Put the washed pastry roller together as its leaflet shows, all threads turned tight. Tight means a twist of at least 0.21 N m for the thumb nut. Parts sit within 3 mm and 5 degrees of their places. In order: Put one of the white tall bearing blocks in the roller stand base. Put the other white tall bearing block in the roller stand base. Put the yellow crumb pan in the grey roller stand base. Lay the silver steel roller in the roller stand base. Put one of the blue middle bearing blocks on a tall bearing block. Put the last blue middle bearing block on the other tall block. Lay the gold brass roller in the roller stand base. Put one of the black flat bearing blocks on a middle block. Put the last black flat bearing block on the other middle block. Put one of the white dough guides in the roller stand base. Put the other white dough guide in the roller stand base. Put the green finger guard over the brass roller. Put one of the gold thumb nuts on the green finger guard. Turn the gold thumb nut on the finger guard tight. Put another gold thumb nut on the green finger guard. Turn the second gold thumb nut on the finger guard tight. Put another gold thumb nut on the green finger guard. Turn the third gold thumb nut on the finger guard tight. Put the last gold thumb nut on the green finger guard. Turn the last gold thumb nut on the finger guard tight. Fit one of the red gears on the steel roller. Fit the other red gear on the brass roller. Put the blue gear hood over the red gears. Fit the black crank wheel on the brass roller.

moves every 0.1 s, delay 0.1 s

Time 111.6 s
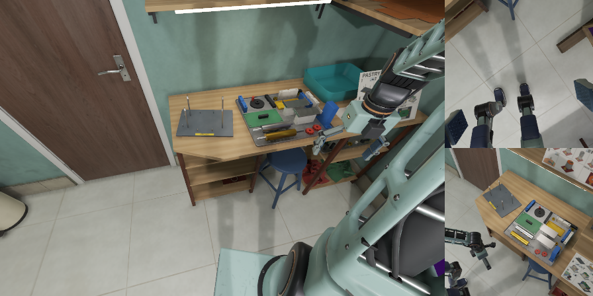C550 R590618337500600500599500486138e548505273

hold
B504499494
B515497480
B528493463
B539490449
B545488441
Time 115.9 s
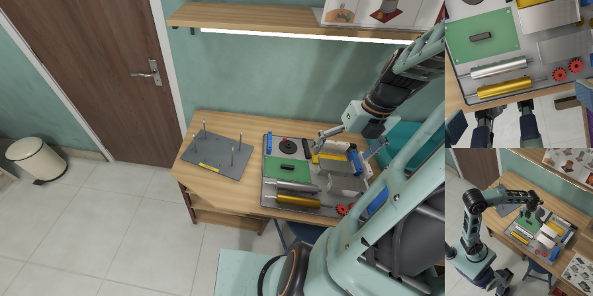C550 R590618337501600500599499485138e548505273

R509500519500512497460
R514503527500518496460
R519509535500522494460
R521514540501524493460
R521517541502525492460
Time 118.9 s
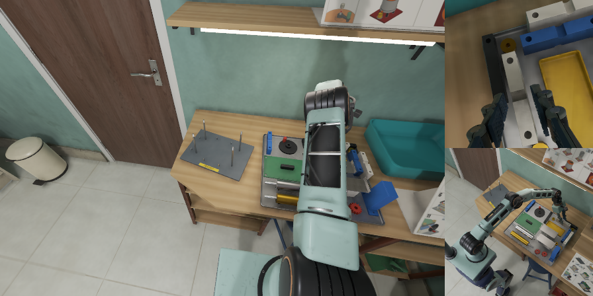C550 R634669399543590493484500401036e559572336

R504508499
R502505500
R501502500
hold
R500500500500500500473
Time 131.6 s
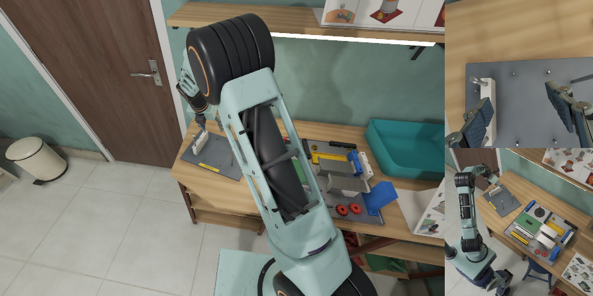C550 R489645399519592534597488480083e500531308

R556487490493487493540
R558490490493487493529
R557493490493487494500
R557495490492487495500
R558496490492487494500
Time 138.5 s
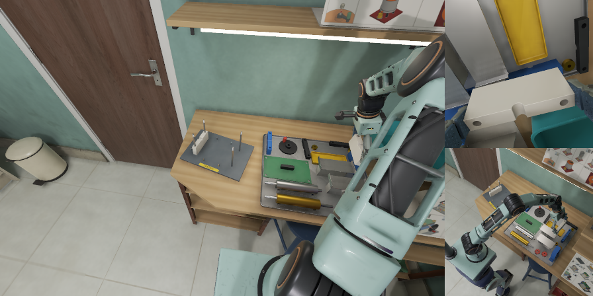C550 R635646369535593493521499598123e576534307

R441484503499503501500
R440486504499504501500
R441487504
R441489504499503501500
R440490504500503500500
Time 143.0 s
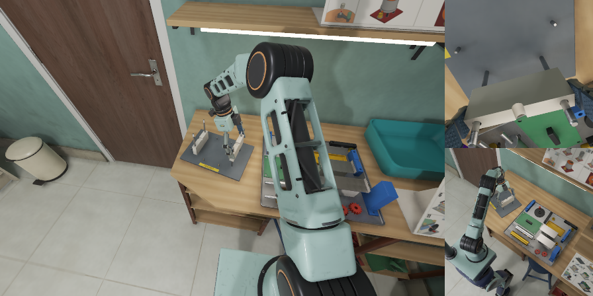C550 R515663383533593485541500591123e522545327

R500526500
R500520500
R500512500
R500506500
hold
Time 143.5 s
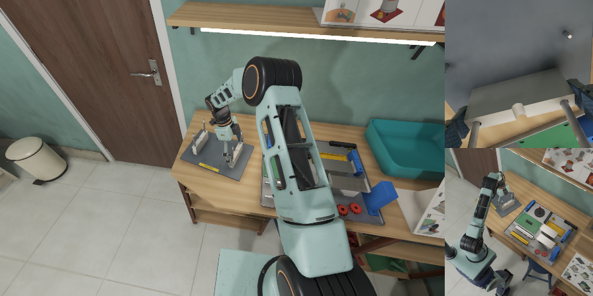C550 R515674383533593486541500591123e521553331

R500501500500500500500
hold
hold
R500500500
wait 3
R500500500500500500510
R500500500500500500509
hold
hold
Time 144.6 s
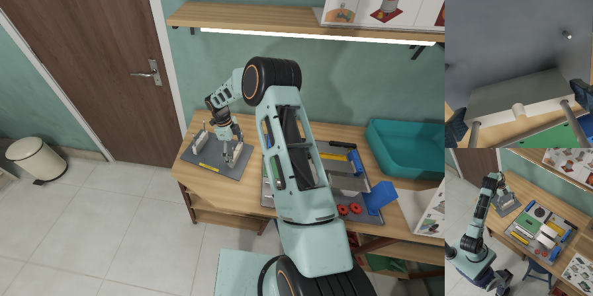C550 R515674383533593486541500591132e521553331

R500499500
R500497500
R501492499
R501483499
R504475498
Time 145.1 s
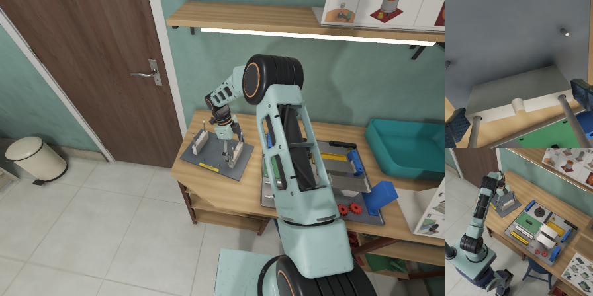C550 R515671383533593486541500591132e521551330

R512470495500499501500
R523471489500499502460
R536476484500498503460
R544484481500497504460
R550489480501497504460
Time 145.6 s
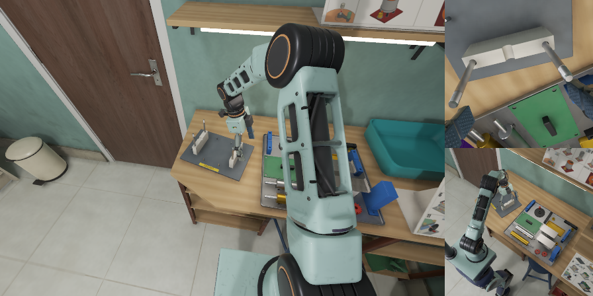C550 R528657377530595488538500592118e529537323

R554491479501498504460
R554492480500498504460
R554494482500497504460
R556495483501497504460
R556496485501497504462
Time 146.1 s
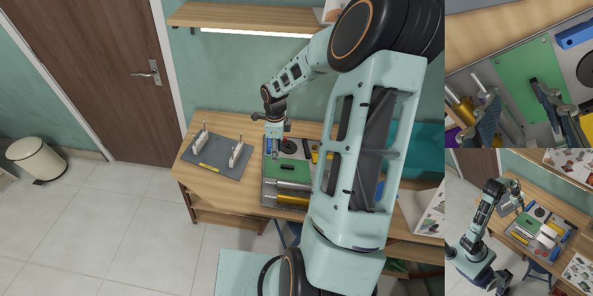C550 R557653366522597491533501594047e547525310

R557497488501497504500
R556499491501497504500
R558500494501497504500
R558501498501497504500
R558503503501497504500
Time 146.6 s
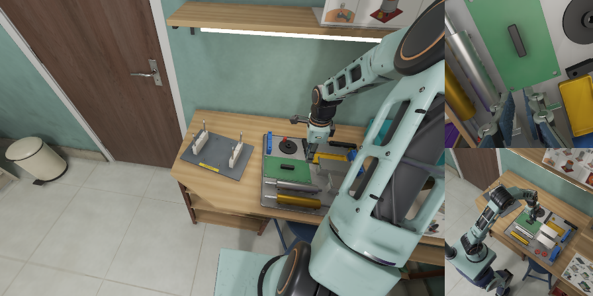C550 R589652361514599494527502596016e564523302

R555506510502497504500
R554509517502497504500
R549512525502497503500
R542515534502497503500
R533517539502497503500
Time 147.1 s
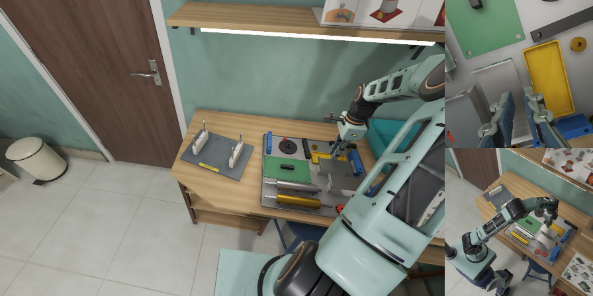C550 R618657370506600497521502598016e583536303

R524517540502498503500
R515514535502498502500
R508510525502498501500
R503505516
R501502507
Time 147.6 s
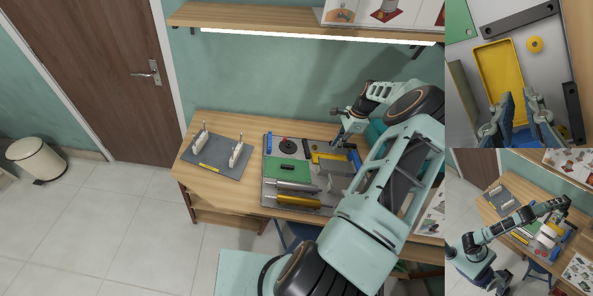C550 R628664387501600499517501599016e591560314

hold
hold
hold
R500503500
R499508500
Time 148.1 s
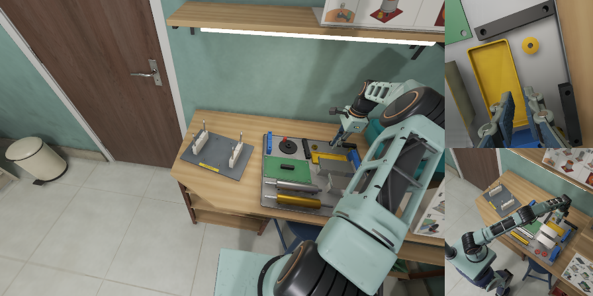C550 R628664388501600500517500599016e591561315

R499515501
R499519501
R500521501501501500500
R499521500
R499518500
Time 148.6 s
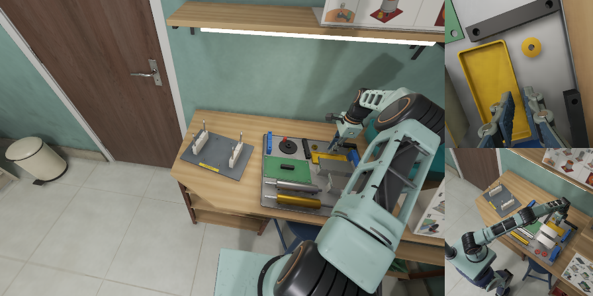C550 R628673388501600500518500598016e592566317

R500514500
R500509500
R500505500
hold
R500501500
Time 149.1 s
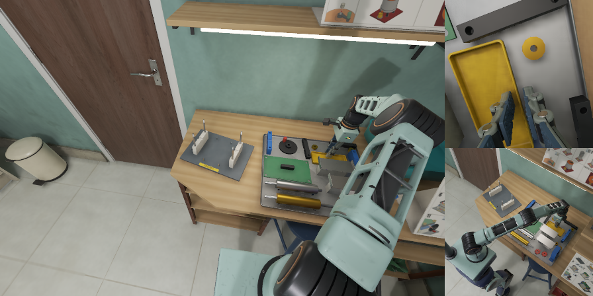C550 R628679388501600500518499598016e592569317

R500500500500500500484
hold
hold
hold
hold
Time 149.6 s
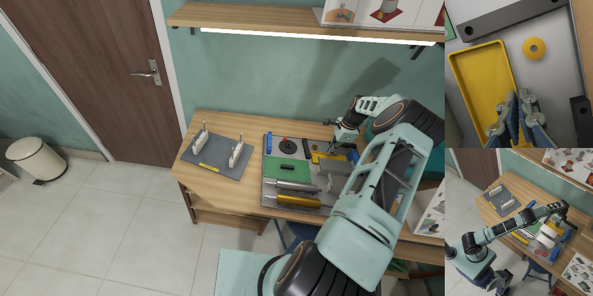C550 R628679388501600500518499598002e592570317

hold
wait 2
R500497500
R500494500
R499485500
R497476501
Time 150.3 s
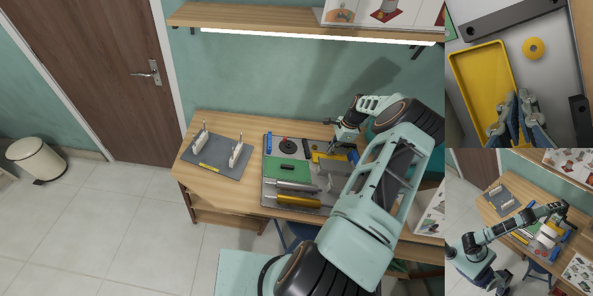C550 R628677388501600500518500598002e592569317

R493464501
R486457501499501501500
R478452502499502501500
R471453502499502500500
R466455503500502500500
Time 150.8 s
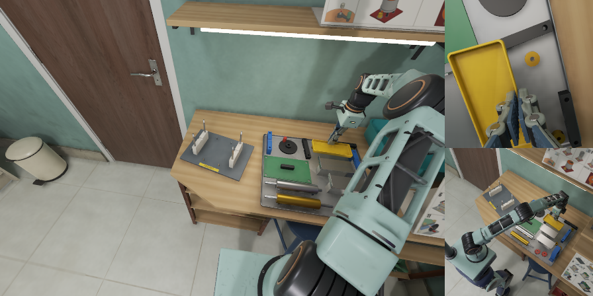C550 R620656389501600501520499598002e588555314

R461457503500502500500
R458461503499502501500
R455463504499502501500e480476494
R454466504499502501500e480480495
R453467504499502500500e478480496
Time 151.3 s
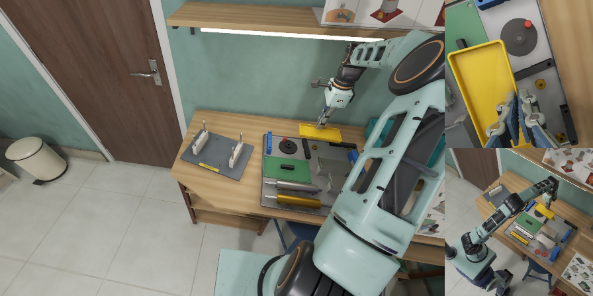C550 R598634391501600501524499597002e577537310

R451470505499502500500e477483497
R449472505500502500500
R448476504500502501500
R448478505500502501500
R446481505499503501500
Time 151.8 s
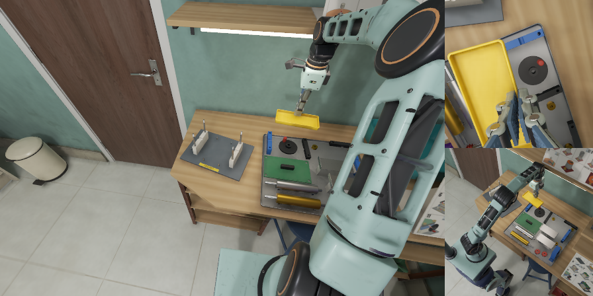C550 R570618393501600501528499596002e564527308

R445483505
R444487505500502500500
R445491505500502500500
R443497505500502500500
R444503505500502501500
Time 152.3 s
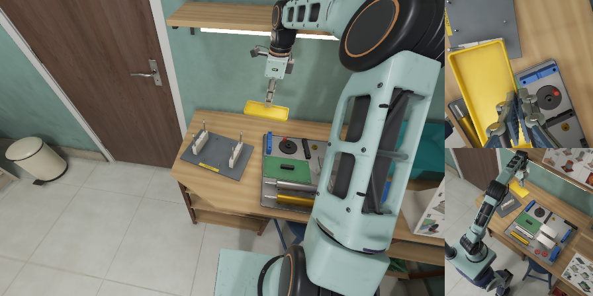C550 R539611396501600500532499595002e551525310

R446510505500502501500
R448517505500502501500
R451527505500502500500
R457534504501502500500
R463542503501502501500
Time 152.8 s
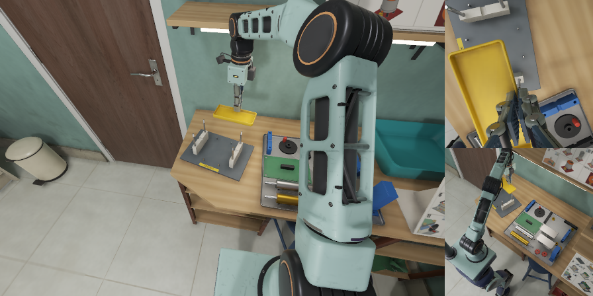C550 R511621399501600500536500593002e538530317

R471546503500502501500
R478552502500503501500
R484554502
R490550501501502500500
R494542500
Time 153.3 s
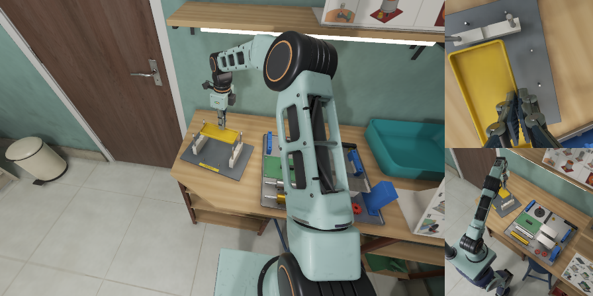C550 R497648400501600500539500592002e530541326

R497529500501501501500
R499517500
R501508499500501500500
hold
hold
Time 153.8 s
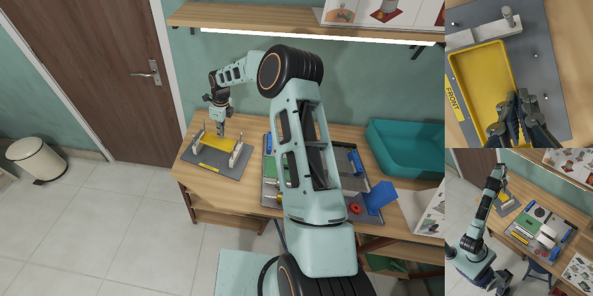C550 R496660400501600500541499591002e528548329

hold
R500502501
R499505501500499500500
R499511501
R499515500
R500519500
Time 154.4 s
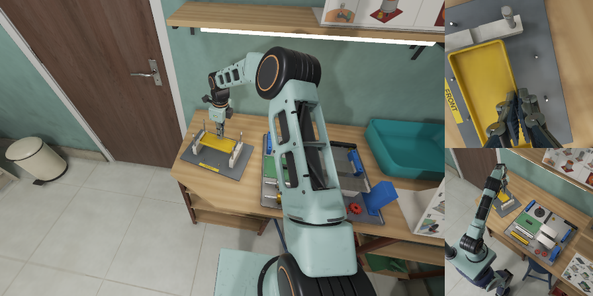C550 R496662400501600500540499591002e528549330

R500520500
R500520500
R501519500
R501516500
R500512500
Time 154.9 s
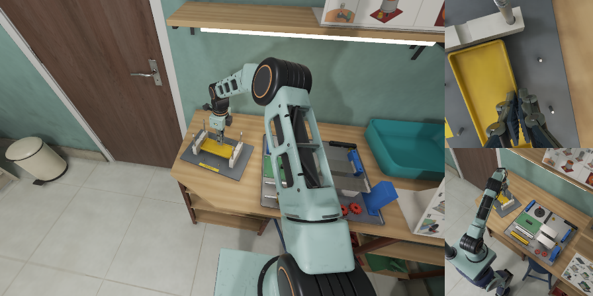C550 R496673400501600500541499591002e527555333

R500508500
R500505500
hold
hold
R500500500500500500510
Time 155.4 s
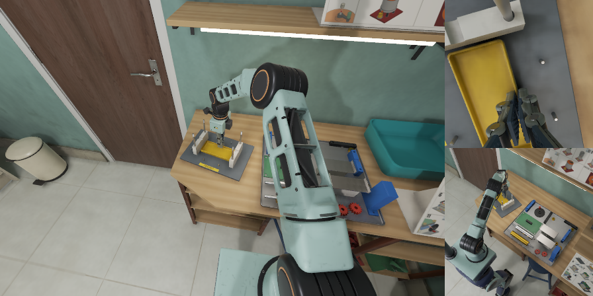C550 R496677400501600500540499591002e526558334

R500500500500500500507
hold
hold
hold
R500497500
R500493500
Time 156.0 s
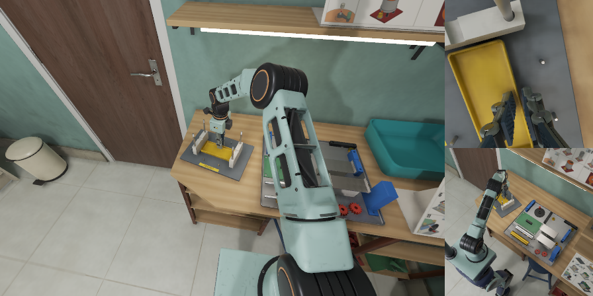C550 R496677400501600500540499591013e526558334

R501483500
R503473499500499500540
R507460497500498500500
R512452495500497500500e515471486
R519450492500497500500
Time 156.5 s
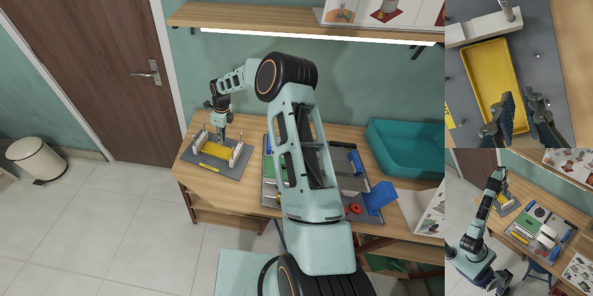C550 R498665400501600501539499592020e528550330

R528452490499497500500
R536458486499497500500
R543464483499497500500
R549472479499497500500
R551480477499496500500
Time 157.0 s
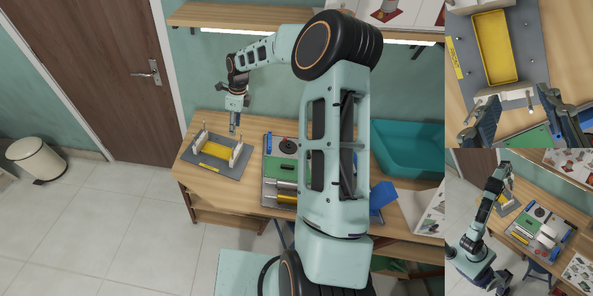C550 R514641393501600501534499594053e541532318

R552488475499496500500
R553494474499497499500
R553501472499497499500
R551506471499497500500
R549511469499497500500
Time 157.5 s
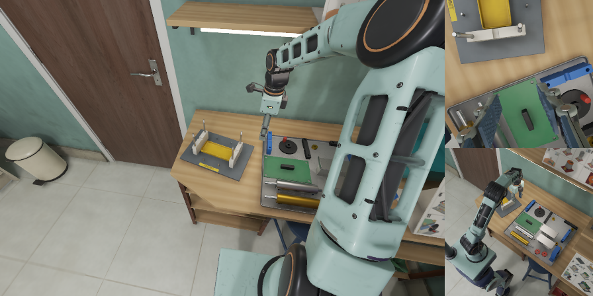C550 R543635379501600501527499596053e553520303

R547515467499497500500
R543521465500497500500
R539525465500497499500
R533531462499497499500
R526535461499497500500
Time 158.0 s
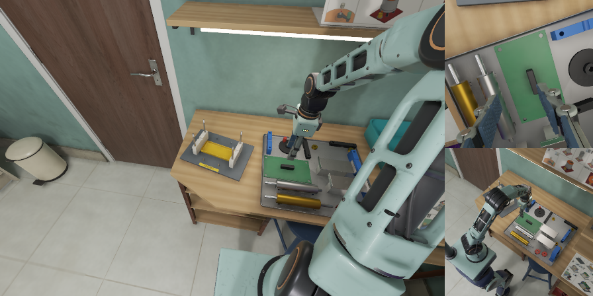C550 R568644361500600501522499598053e563517294

R517534464500497500500
R511531469500498499500
R505522479500498499500
R501514488
R500506494
